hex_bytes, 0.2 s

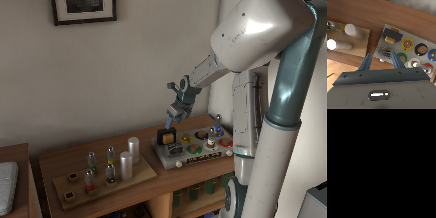R 66 708 1117, -26 93 25, 68 -1 73, 57. Base. Camera 921, 2 50 87, 100 -3 0

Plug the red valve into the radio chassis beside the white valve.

8565A187284D7FC73574D800800800
